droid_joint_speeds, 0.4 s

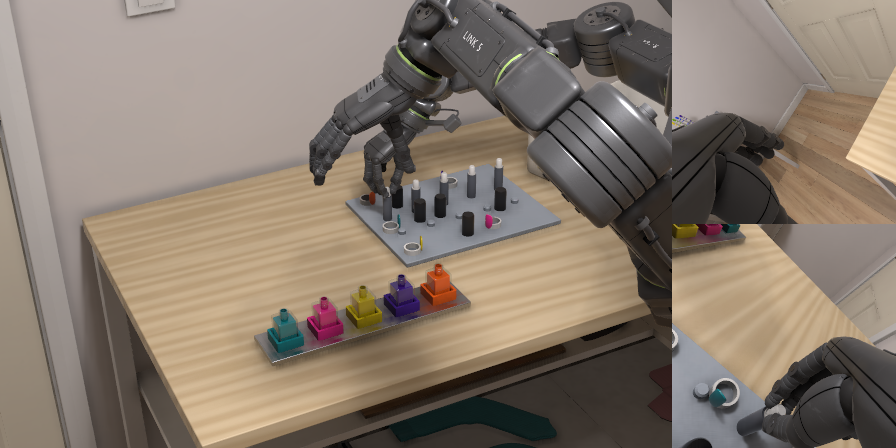R joints 89 56 -109 70 126 -43 -50, 604 -336 68, 0 0 -100, 69 72 0, 4, tips 13 30 105, 20 46 105, 5 48 106, -8 34 55, -18 33 50. L joints 166 45 -131 117 104 -81 78, 433 216 412, 0 0 -100, -93 -38 0, 81, tips 13 10 103, 18 -89 104, 3 -90 105, -11 -90 102, -24 -88 86. Torso joints 685. Base. Camera 35 1256 993, 33 -80 -51, -93 -36 -4

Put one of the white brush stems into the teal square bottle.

[0.31, 0.07, -0.03, 0.16, -0.12, -0.20, 0.26, 1.00, 0.000, 0.000, 0.000, 0.000, -0.005, -0.002, 0.000, -0.006, -0.001, 0.000, 0.000, -0.003, 0.002, 0.000, -0.004, 0.00, 0.00, 0.00, 0.00, 0.00, 0.00, 0.00, 0.00, 0.000, 0.000, 0.000, 0.000, 0.000, 0.000, 0.000, 0.000, 0.000, 0.000, 0.000, 0.000, 0.000, 0.000, 0.000, 0.000, 0.000, 0.000, 0.000]
